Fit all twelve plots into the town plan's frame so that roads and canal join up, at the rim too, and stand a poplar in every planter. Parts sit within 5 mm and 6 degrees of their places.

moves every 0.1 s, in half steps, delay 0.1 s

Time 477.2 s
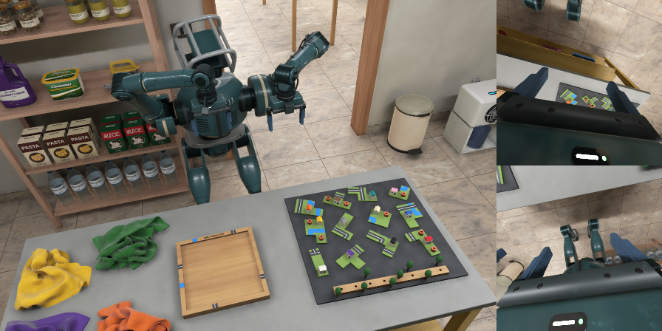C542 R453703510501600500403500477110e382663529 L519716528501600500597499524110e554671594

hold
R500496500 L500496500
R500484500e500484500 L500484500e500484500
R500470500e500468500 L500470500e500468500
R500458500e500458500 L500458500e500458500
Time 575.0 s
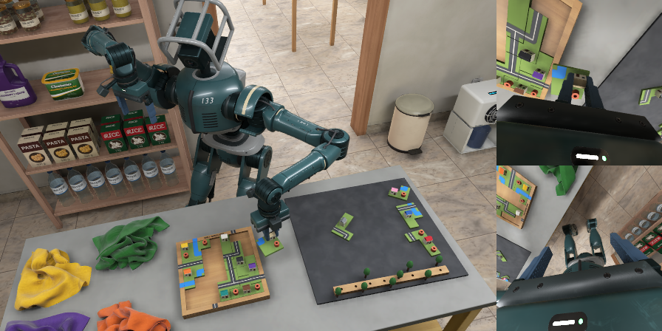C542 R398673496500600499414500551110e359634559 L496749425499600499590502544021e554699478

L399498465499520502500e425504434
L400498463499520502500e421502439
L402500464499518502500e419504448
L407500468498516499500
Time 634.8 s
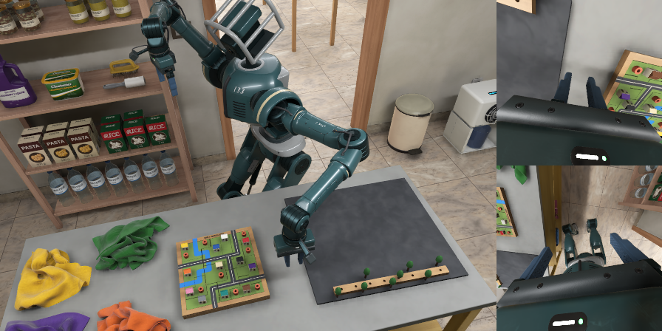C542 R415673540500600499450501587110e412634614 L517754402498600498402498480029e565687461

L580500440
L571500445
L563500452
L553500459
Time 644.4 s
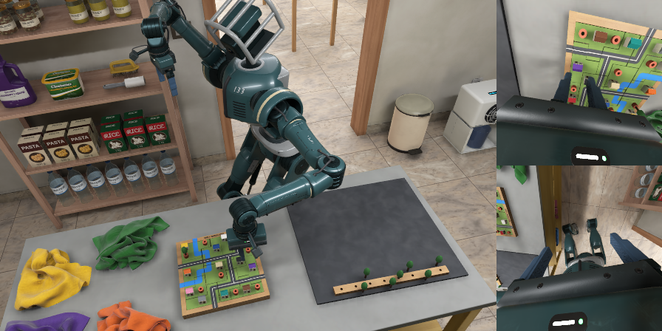C542 R415673540500600499450501587110e412634614 L487749407499600499401498484030e549698450

L609502471
L606500472
L606500472
L606500472e536478529
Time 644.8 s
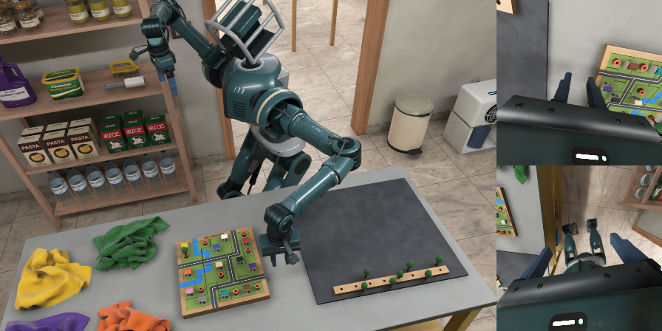C542 R415673540500600499450501587110e412634614 L510749400499600498401499484030e560688457

L606500472500498500500e531482528
L607500470e525484523
L609502471
L606500472
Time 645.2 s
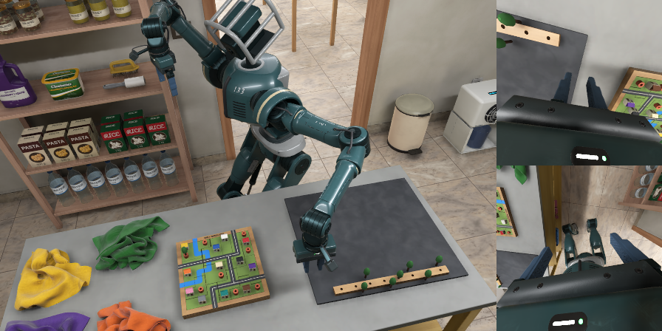C542 R415673540500600499450501587110e412634613 L534749394499600498401499483030e566685463

L603500472
L596500474
L586500474
L574504478
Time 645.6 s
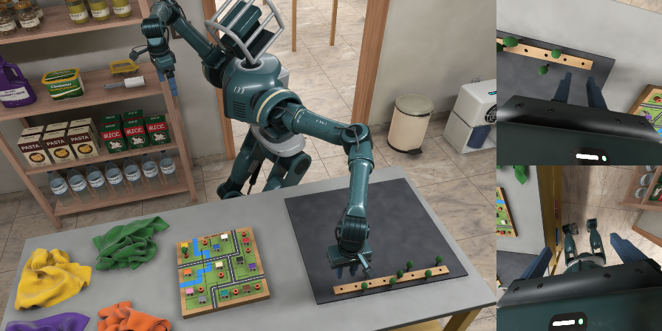C542 R415673540500600499450501587110e412634614 L554749389500600498401499483030e567684464

L562510484
L540520490
L522526494
L510518497
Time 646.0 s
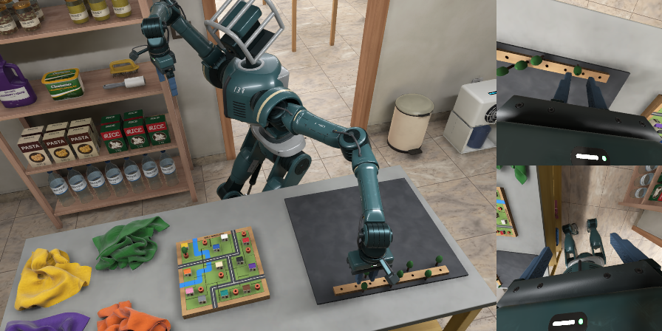C542 R415673540500600499450501587110e412634614 L566753386500600498401500484030e565687461

L502506497
hold
hold
L499514502499500502500
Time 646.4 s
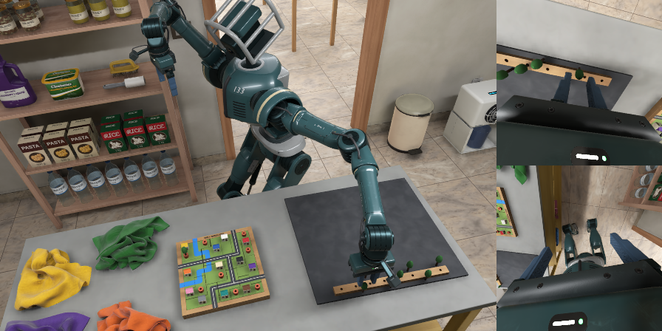C542 R415673540500600499450501587110e412634614 L566754385500600498401500483030e565687461

L499526504
L499534502
L500536500
L498530499
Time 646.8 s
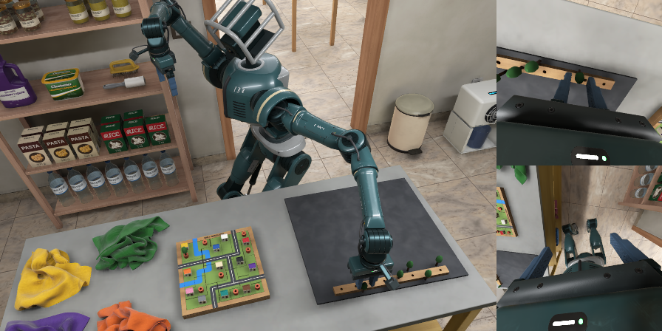C542 R415673540500600499450501587110e412634613 L566759386500600497401499484030e565688461

L500520500
L500510500
hold
hold
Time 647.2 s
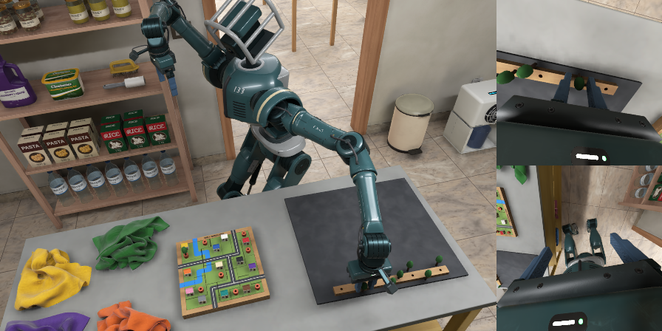C542 R415673540500600499450500587110e412634613 L566763386500600497401499483030e564689460

L500500500500500500470
hold
hold
hold
hold
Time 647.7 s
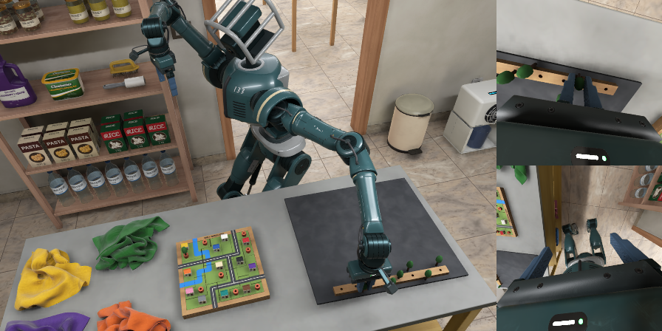C542 R415673540500600499450500587110e412634613 L566763386499600497401499483017e564689460

hold
L500486500
L500468500
L497450500e510492510
L492438504e514488515
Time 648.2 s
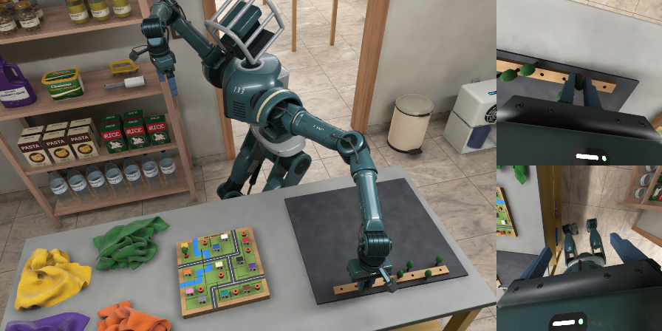C542 R415673540500600499450500587110e412634613 L566760386499600497401499484017e564688460

L468434513
L445438524
L423456533
L411478536
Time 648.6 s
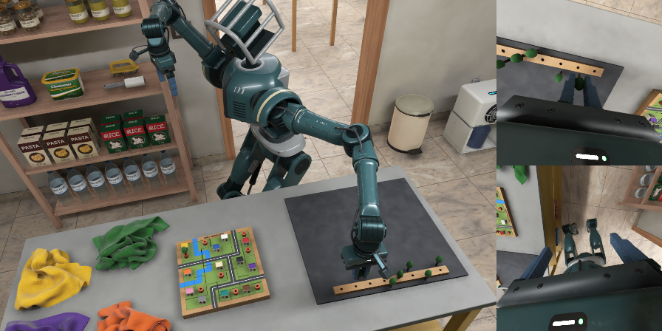C542 R415673540500600499450500587110e412634613 L559746388500600497401499483017e568684464

L404492538
L401498539
L401500539e496506495
L401502539
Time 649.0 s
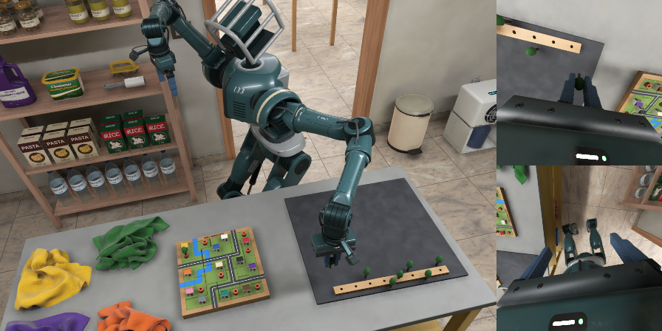C542 R415673540500600499450500587110e412634613 L538743397499600497401499483017e569681466

L403500540
L400500540503500500500
L401500539
L403502537
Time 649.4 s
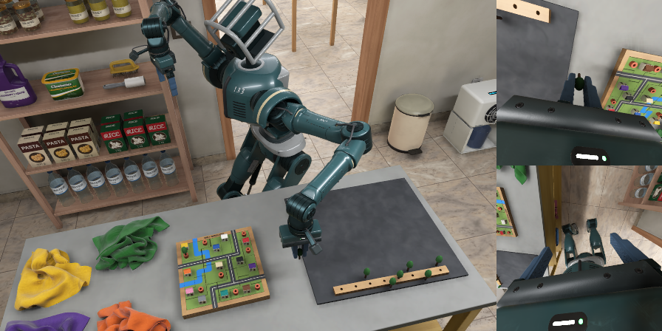C542 R415673540500600499450500587110e412634613 L513743406499600498401499483017e564684461

L403500537500502500500
L401500539
L401500539
L401500539
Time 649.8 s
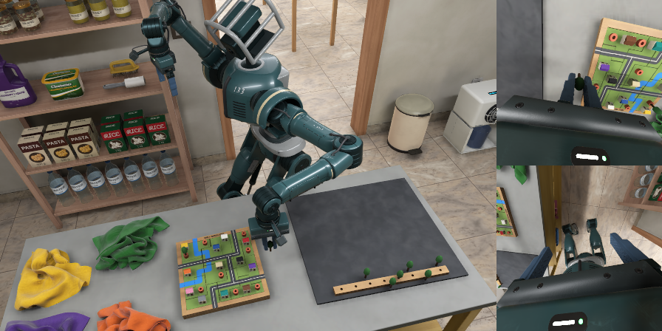C542 R415673540500600499450500587110e412634613 L492743415499600498401499484017e555693453

L403498537499502502500
L400498538
L400500538e417550471
L401500539e411540476
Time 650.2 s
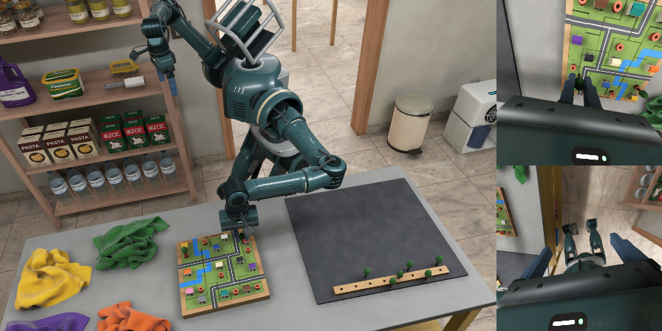C542 R415673540500600499450500587110e412634613 L473743422498600499401498485017e543702447

L404498538
L409500535
L420502530
L434508525e440504497
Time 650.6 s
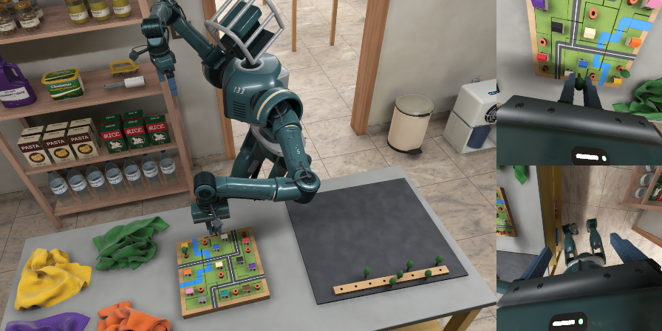C542 R415673540500600499450500587110e412634613 L449743431498600500401498484017e519711443

L460524517e468498499
L482538507499500502500
L496540502
L499530502
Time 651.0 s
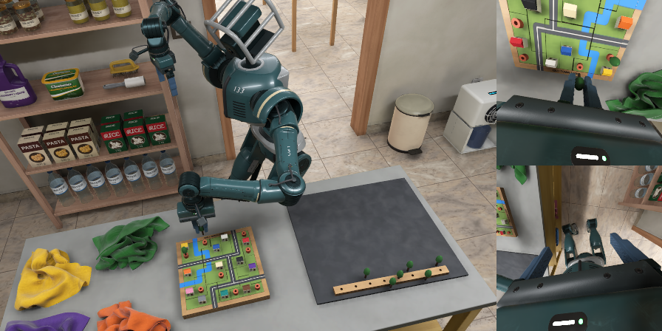C542 R415673540500600499450500587110e412634613 L442749434498600499401498484017e515712443

L500516500
hold
hold
hold
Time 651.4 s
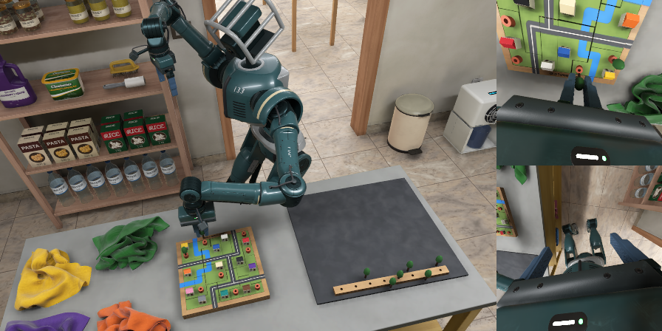C542 R415673540500600499450500587110e412634614 L442752434498600499401498484017e516713443

L500510500
L501518498
L501518498
L500514500
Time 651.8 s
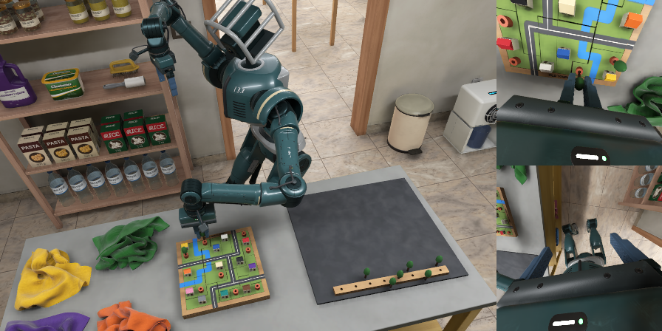C542 R415673540500600499450500587110e412634614 L442755434498600499401498484017e516713443

L500512500
L500512500
L500512500
L500512500
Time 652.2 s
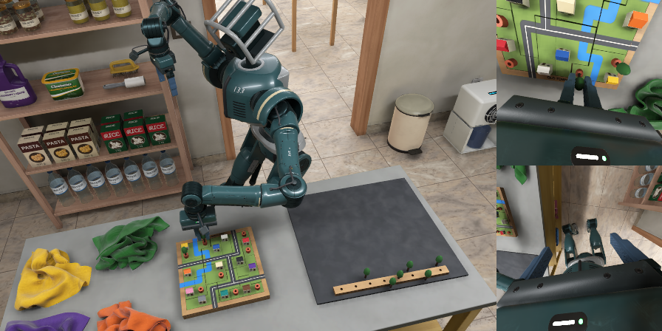C542 R415673540500600499450500587110e412634614 L442758434498600499401498484017e516714443

L500512500
L500512500
hold
hold
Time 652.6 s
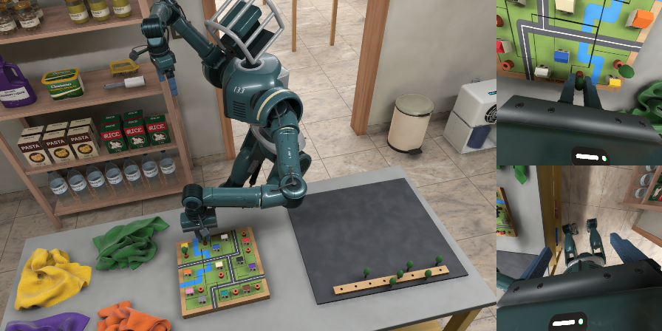C542 R415673540500600499450501587110e412634613 L442759434498600499401498484017e516715444

hold
L499504502500500500510
hold
hold
L500498500
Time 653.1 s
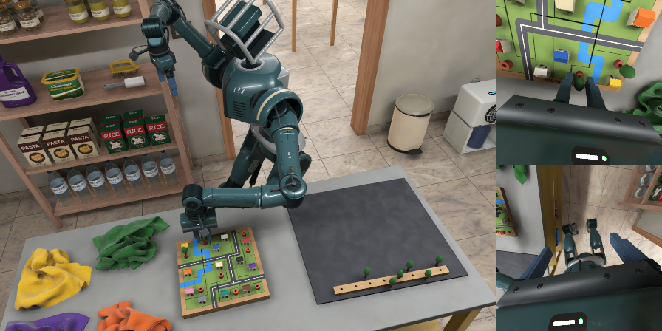C542 R415673540500600499450500587110e412634614 L442760434498600499401498484027e516715444

L500494500
L501482498
L501466498500500500503
L507452498
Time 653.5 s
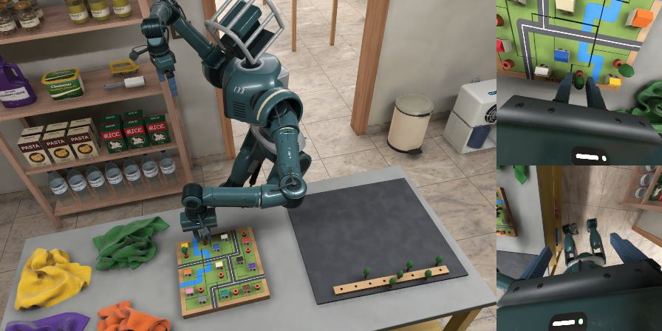C542 R415673540500600499450500587110e412634613 L442757434498600499401497484027e516714443

L522450494
L555468483
L583488475
L599500471
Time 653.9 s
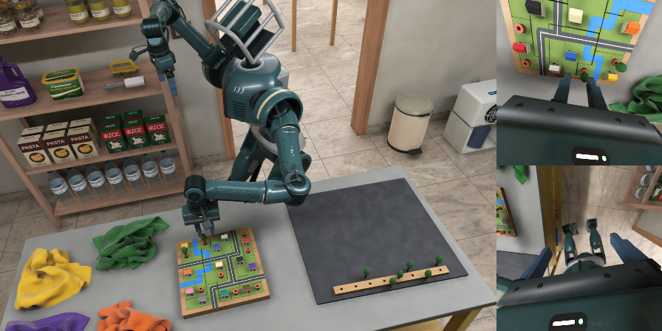C542 R415673540500600499450501587110e412634613 L447749433498600499401497484030e521711443

L600502472501498498500
L602502474
L600500472
L601500471502498501500
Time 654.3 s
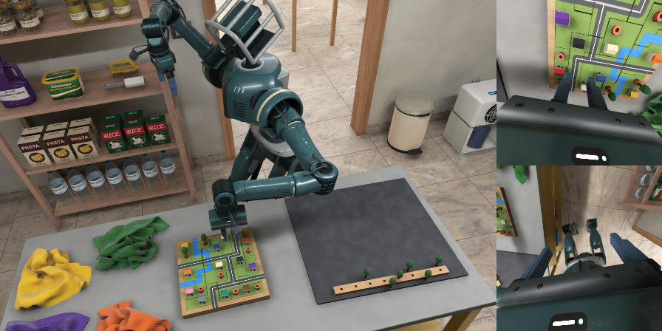C542 R415673540500600499450501587110e412634614 L469749426498600498401498484030e542702447

L601502471
L600502472501498498500
L603500472
L600500472e549462544
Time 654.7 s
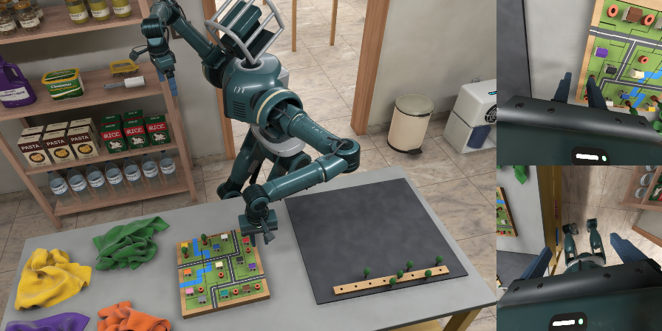C542 R415673540500600499450501587110e412634614 L494749419499600499401498483030e562687458

L599500471500498500500
L600500470
L601500471
L600500472500498500500
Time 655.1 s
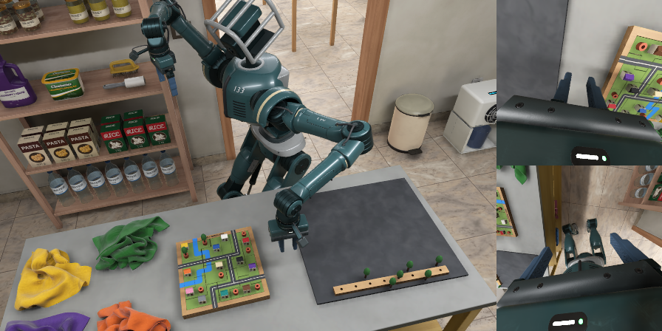C542 R415673540500600499450500587110e412634614 L514749413499600498402498482030e568682465

L599500471
L600500470
L599500471e516502519
L599500471498498499500e514506515
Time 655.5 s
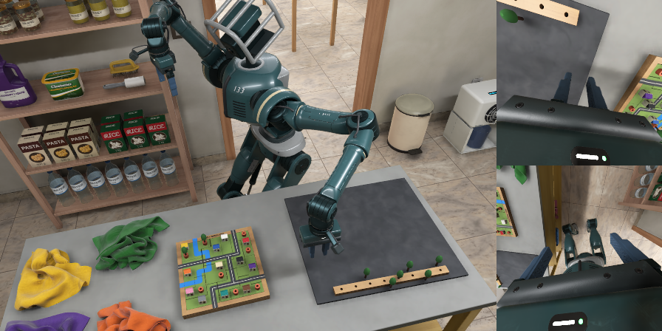C542 R415673540500600499450501587110e412634614 L536749407499600498402499481030e573678472

L596502472e508506509
L587500473e503506502
L578500476e501510498
L567504480
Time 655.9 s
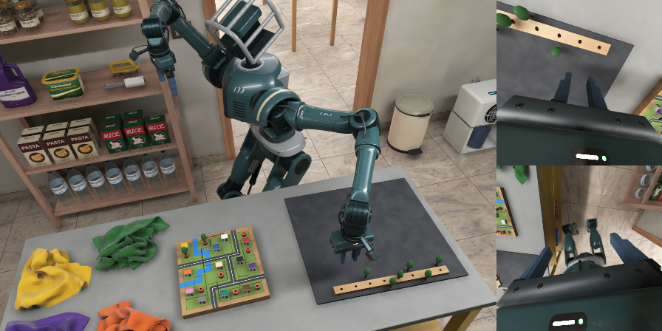C542 R415673540500600499450501587110e412634614 L560749400500600497402499480030e575680474

L555512483
L533520489
L516526495
L508516499
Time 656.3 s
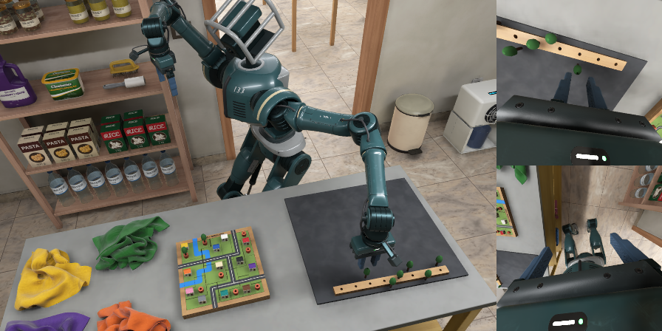C542 R415673540500600499450501587110e412634614 L570751398500600497402499480030e574682472

L503506500
L500500500
hold
L500502500
L500514500
